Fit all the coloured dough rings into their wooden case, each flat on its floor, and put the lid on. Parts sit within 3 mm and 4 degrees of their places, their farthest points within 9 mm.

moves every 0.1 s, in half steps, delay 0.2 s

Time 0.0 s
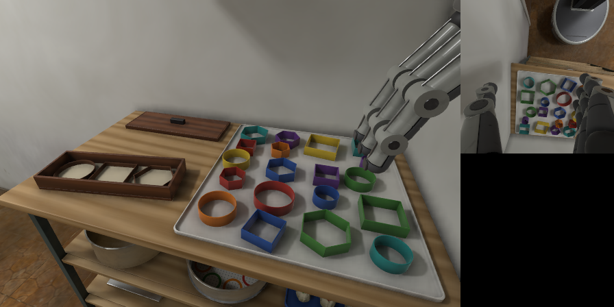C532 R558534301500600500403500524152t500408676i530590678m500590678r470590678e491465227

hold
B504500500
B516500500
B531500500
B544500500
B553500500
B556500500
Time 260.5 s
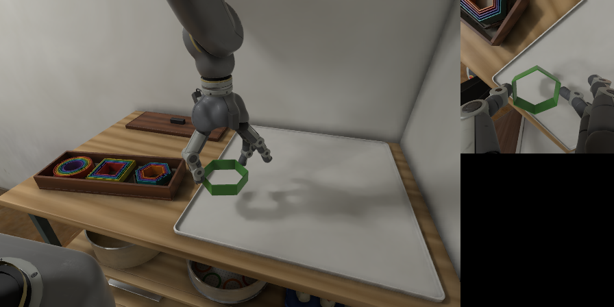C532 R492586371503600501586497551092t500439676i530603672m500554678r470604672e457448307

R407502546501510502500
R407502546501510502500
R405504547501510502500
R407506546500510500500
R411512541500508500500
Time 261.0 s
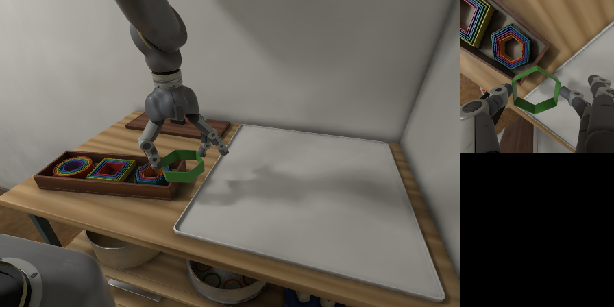C532 R465587383503600501591497542092t500439676i530603672m500554678r470603672e450449312

R419518539
R440522528501502502500
R468522516
R489518505
hold
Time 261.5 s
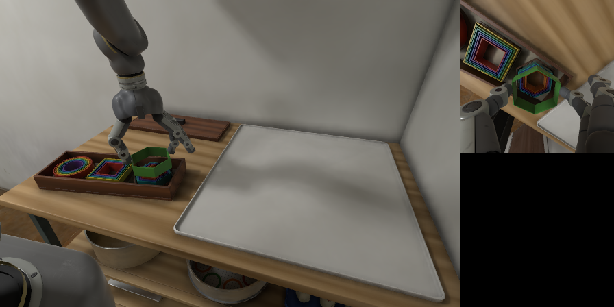C532 R444592393503600500593497537092t500439676i530603672m500554678r470603672e442453323

hold
hold
hold
R502506499499500498500
R503510501496500497500
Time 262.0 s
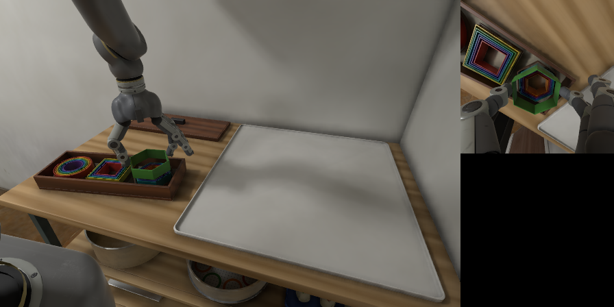C532 R444593394502600501593498537092t500439676i530603672m500554678r470603672e443453324

R503512501
R503512501497500499500
R502516499
R500520500
R500524500
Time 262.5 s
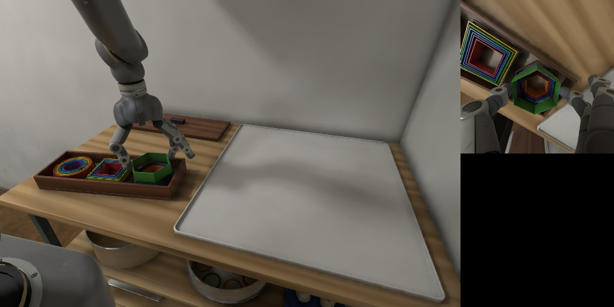C532 R445596394504600498593497537092t500439676i530603672m500554678r470603672e442455326

R500526500
R500526500
R500522500
hold
hold
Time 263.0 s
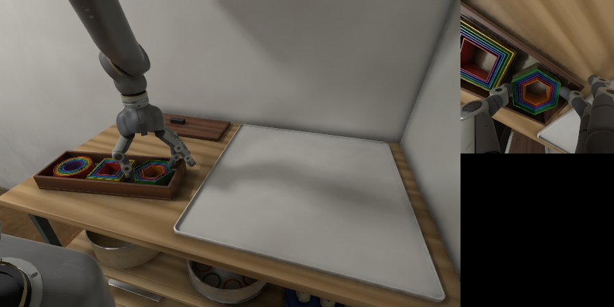C532 R445603394504600498593497537092t500439676i530603672m500554678r470603672e442458331

R500500500
hold
Rt500504500m500494500
Rt500501500m500498500
Rt500499500m500501500
Rt500498500m500502500
Rt500496500m500503500
Rm500503500
Ri500501499m500503500r500501499
Rt500501500i500511493m500503500r500511493
Ri500515490r500516490
